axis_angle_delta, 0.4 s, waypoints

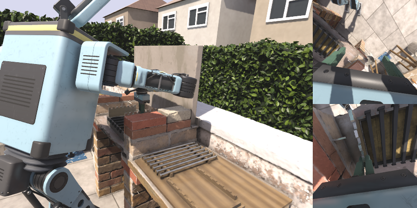R 403 -205 157, 2 -1 -100, 57 82 0, 6. L 342 308 400, 0 0 -100, 0 100 0, 110. Base. Camera -538 -707 506, 89 39 -26, 41 -91 5

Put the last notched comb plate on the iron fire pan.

right position: -0.2 0.1 -0.6; rotation: -0.79 -0.62 0.05 0.1; gripper: 0.0
left position: 0.0 0.0 0.0; rotation: 0.08 -0.98 -0.18 0.1
base: -0.1 0.1 0.0
